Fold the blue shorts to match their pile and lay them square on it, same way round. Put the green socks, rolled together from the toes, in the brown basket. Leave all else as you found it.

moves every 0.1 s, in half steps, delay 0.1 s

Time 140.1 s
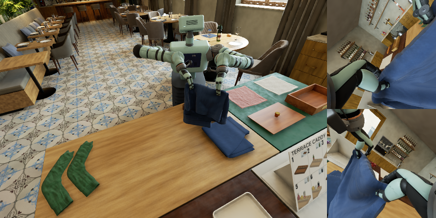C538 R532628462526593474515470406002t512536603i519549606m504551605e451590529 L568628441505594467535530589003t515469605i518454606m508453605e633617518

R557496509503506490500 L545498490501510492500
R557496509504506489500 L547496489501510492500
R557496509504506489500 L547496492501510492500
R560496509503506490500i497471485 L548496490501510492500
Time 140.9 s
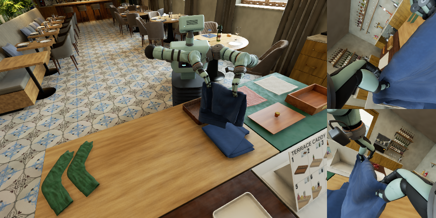C538 R558628464537590478504475403002t512535603i518549607m504551605e470591522 L589628436511594468551522583003t515469605i518454606m508453605e640617522

R561498503505500484500 L548496490502508493500
R561496503505500486500 L550498489503508490500
R561496503505500486500 L550496489503508490500
R561496503503500485500 L548496490502508493500
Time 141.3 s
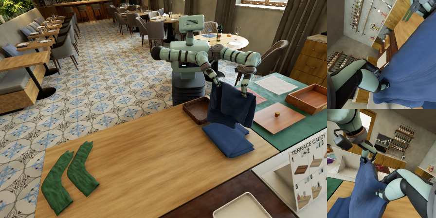C538 R574628464548586482500479402002t512536603i518549607m504551605e483594520 L602628432515594470558516580003t515469605i518454606m508453605e642616524

R559498505505500484500 L545496493502508493500
R556498504506500485500 L545498496503508490500
R555498505505500486500 L543496497503508490500
R553498507503500485500 L542496498502508493500
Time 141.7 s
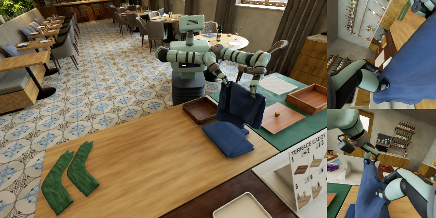C538 R587628464556582485498483401002t512535603i518549607m504551605e492597519 L612628430518594471563512576003t515469605i518454606m508453605e642616524

R549498508503500485500e544512504 L540498499502508493500
R546498510503500488500 L537498502501508492500
R543498512503500488500 L534496504501508492500
R539496515503500488500 L531496507502506493500
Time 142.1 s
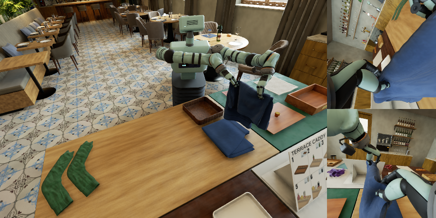C538 R599629465563576488497487401002t512535603i518549607m504551605e501600520 L621629429521594472569507572003t515469605i518454606m508453605e642615524

R537500515503500490500 L527498509501504494500
R532502515501500492500 L526502510501504494500
R529508518501500494500 L524510512
R526514518 L521516511500500500500
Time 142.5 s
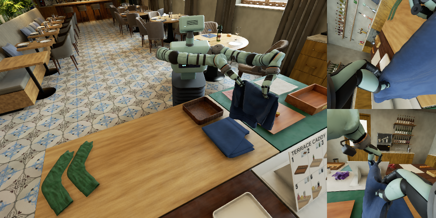C538 R608630467569572489495490401002t511535603i518549607m504551605e508602521 L628630431523593472572503569003t515469605i518454606m508453605e644615525

R524520517 L520520512
R521522517 L515522513e515510509
R518520516 L513522513e514510512
R515518516 L511518511
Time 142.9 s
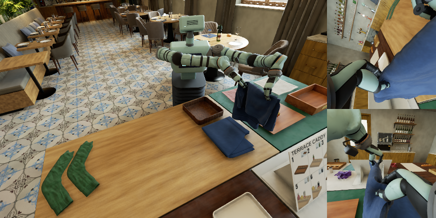C538 R615636470569571489495490401002t512535603i518549607m504551605e515606524 L634635433523593472572503569003t515469605i518454606m508453605e649618529

R507510512 L505510509
hold
hold
hold
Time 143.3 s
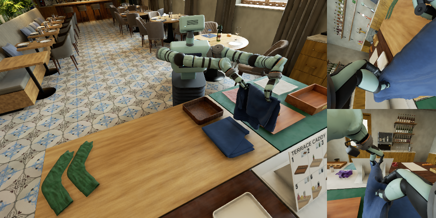C538 R617638472569571489495490401002t512535603i518549607m504551605e517607524 L635638434523593472572503569003t515469605i519454606m508453605e650619530

hold
hold
hold
hold
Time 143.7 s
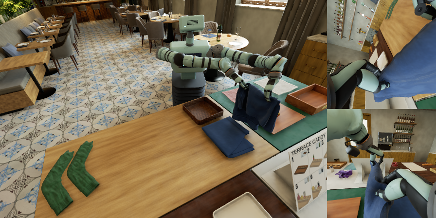C538 R617638472569571489495490401002t512535603i518549607m504551605e517607524 L635638434523593472572503569003t515469605i519454606m508453605e650619530

hold
hold
hold
hold
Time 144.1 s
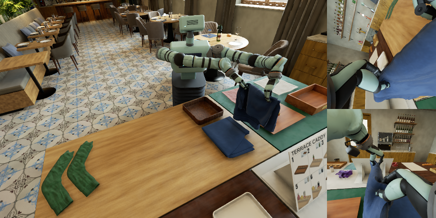C538 R617638472569571489495490401002t512535603i518549607m504551605e517607524 L635638434523593472572503569003t515469605i519454606m508453605e650619530

hold
hold
hold
hold
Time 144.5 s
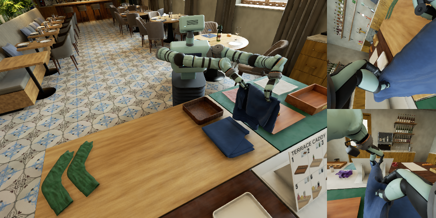C538 R617638472569571489495490401002t512535603i518549607m504551605e517607524 L635638434523593472572503569003t515469605i519454606m508453605e650619530

hold
hold
hold
hold
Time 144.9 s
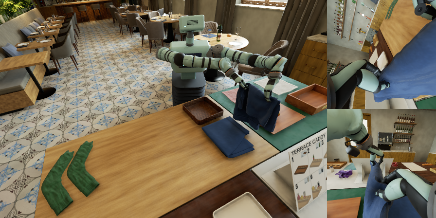C538 R617638472569571489495490401002t512535603i518549607m504551605e517607524 L635638434523593472572503569003t515469605i519454606m508453605e650619530

hold
hold
hold
hold
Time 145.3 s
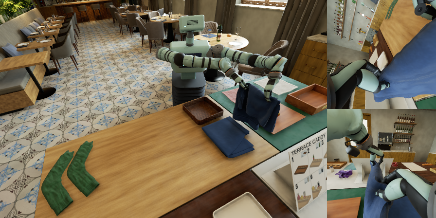C538 R617638472569571489495490401002t512535603i518549607m504551605e517607524 L635638434523593472572503569003t515469605i519454606m508453605e650619530

hold
hold
hold
hold
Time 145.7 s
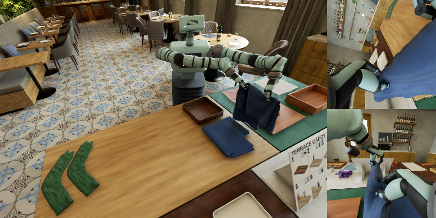C538 R617638472569571489495490401002t512535603i518549607m504551605e517607524 L635638434523593472572503569003t515469605i519454606m508453605e650619530

hold
hold
hold
hold
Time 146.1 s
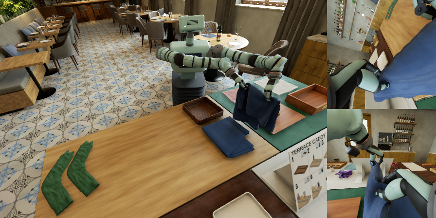C538 R617638472569571489495490401002t512535603i518549607m504551605e517607524 L635638434523593472572503569003t515469605i519454606m508453605e650619530

R491504505 L491504505
R485514504 L484514505499498498500
R481520505 L481520505499498496500
R478522504 L478522504499498496500
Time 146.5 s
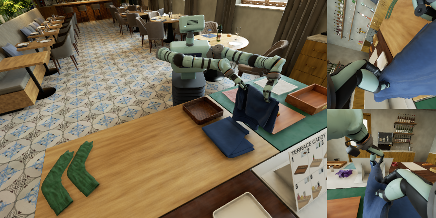C538 R616641472569571489495490401002t512535603i518549607m504551605e514609523 L634641434524593472572502570003t515469605i519454606m508453605e651621530

R478524502 L477524503499498496500
R476524498 L476526501499498496500
R474526495502500499500e485512491 L475526497499498496500
R472526494504502499500 L471526492499500496500
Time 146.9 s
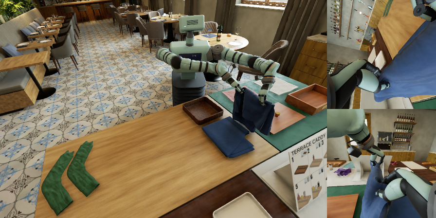C538 R611647471569571489495490401002t511535603i518549607m504551605e510612521 L630647434528592473571500571003t515469605i518454606m508453605e650624530

R471524492506502501500 L470526491499500496500
R470526491 L470526491498498494500
R470526491503502500500 L469524489
R469524489506502501500 L469526489498498497500
